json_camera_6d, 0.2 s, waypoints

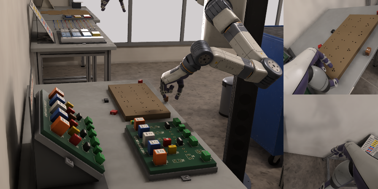R -152 -458 1888, -4 94 35, -99 -9 15, 96, tips 15 -12 123, 21 106 124, 4 106 125, -13 107 122, -28 104 102. L 113 5 1368, 0 87 49, 98 10 -18, 19, tips 15 -23 125, 15 -70 125, 7 -44 74, -10 -40 66, -21 -39 59. Base. Camera 554, 4 -94 -35
{"right": {"position": [-0.152, -0.458, 1.888], "rotation": [-0.168, 0.335, -0.927, -0.985, -0.092, 0.145], "gripper": 0.096, "thumb": [0.015, -0.012, 0.123], "index": [0.021, 0.106, 0.124], "middle": [0.004, 0.106, 0.125], "ring": [-0.013, 0.107, 0.122], "little": [-0.028, 0.104, 0.102]}, "left": {"position": [0.113, 0.005, 1.368], "rotation": [0.208, -0.484, 0.850, 0.978, 0.104, -0.180], "gripper": 0.019, "thumb": [0.015, -0.023, 0.125], "index": [0.015, -0.070, 0.125], "middle": [0.007, -0.044, 0.074], "ring": [-0.010, -0.040, 0.066], "little": [-0.021, -0.039, 0.059]}, "base": [0.000, 0.000, 0.000]}

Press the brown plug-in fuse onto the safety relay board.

{"right": {"position": [-0.152, -0.458, 1.888], "rotation": [-0.168, 0.335, -0.927, -0.985, -0.091, 0.145], "gripper": 0.096, "thumb": [0.015, -0.012, 0.123], "index": [0.021, 0.106, 0.124], "middle": [0.004, 0.106, 0.125], "ring": [-0.013, 0.107, 0.122], "little": [-0.028, 0.104, 0.102]}, "left": {"position": [0.110, -0.011, 1.412], "rotation": [0.511, -0.440, 0.738, 0.858, 0.209, -0.470], "gripper": 0.019, "thumb": [0.015, -0.023, 0.125], "index": [0.016, -0.071, 0.125], "middle": [0.006, -0.044, 0.074], "ring": [-0.010, -0.040, 0.066], "little": [-0.021, -0.039, 0.059]}, "base": [0.000, 0.000, 0.000]}
